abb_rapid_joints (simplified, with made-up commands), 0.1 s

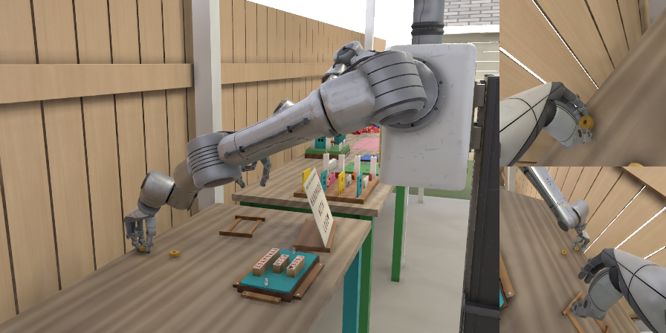R joints 82 74 -112 133 23 -39 83, 545 -201 193, 0 0 -100, 88 48 0, 45, tips 14 21 134, 25 82 135, 7 82 135, -11 43 71. L joints 68 14 -90 47 53 -34 50, 813 -2 19, 0 0 -100, -94 34 0, 21, tips 15 -31 134, 26 -69 135, 7 -68 135, -11 -43 66. Torso joints 840. Base. Camera -23 1091 543, 40 -89 -21, -91 -41 -1
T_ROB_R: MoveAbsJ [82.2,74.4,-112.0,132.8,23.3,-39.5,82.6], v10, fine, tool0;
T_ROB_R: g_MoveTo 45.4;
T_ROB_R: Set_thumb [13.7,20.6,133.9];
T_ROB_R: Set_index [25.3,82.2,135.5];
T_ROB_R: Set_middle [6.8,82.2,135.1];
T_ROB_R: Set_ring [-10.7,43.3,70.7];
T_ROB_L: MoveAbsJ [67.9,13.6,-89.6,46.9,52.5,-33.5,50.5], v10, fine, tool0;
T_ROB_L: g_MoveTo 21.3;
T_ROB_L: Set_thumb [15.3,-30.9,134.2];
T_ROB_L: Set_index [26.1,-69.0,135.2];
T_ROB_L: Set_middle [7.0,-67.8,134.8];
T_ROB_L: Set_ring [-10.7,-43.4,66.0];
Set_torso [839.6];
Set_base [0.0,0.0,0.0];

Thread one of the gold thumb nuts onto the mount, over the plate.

T_ROB_R: MoveAbsJ [82.2,74.4,-112.0,132.9,23.2,-39.6,82.7], v10, fine, tool0;
T_ROB_R: g_MoveTo 46.8;
T_ROB_R: Set_thumb [13.8,19.1,133.7];
T_ROB_R: Set_index [25.3,81.8,135.4];
T_ROB_R: Set_middle [6.8,82.6,136.1];
T_ROB_R: Set_ring [-10.8,43.6,71.1];
T_ROB_L: MoveAbsJ [70.2,18.1,-89.2,55.0,51.9,-37.0,52.9], v400, fine, tool0;
T_ROB_L: g_MoveTo 6.7;
T_ROB_L: Set_thumb [16.3,-41.9,132.2];
T_ROB_L: Set_index [25.1,-62.0,134.2];
T_ROB_L: Set_middle [7.0,-63.8,133.8];
T_ROB_L: Set_ring [-10.7,-44.4,63.0];
Set_base [0.2,0.0,0.0];
